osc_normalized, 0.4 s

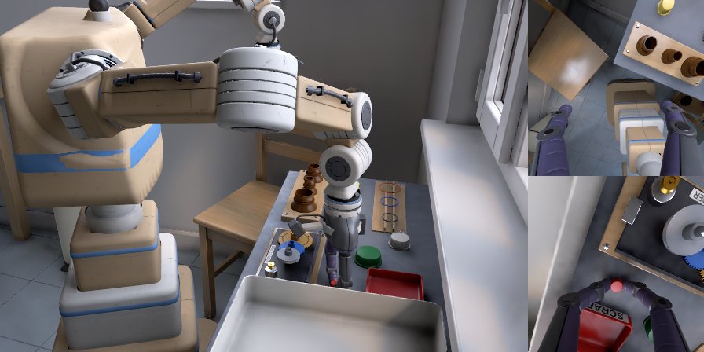R 410 -365 777, 0 0 -100, 4 100 0, 11, tips 0 -13 145, 0 14 146. L 387 135 923, 0 0 -100, 0 -100 0, 126, tips 0 75 146, 0 -74 147. Base. Camera 160 -1008 1311, 17 89 -43, 98 -19 0

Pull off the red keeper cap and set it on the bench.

[-0.003, 0.002, 0.000, 0.003, 0.002, 0.023, 0.78, 0.000, -0.092, 0.035, 0.000, 0.136, 0.054, 0.000, 0.000, 0.000, 0.000, 0.000, 0.000, -1.00, 0.000, 0.000, 0.000, 0.000, 0.000, 0.000, 0.000, 0.000, 0.000]
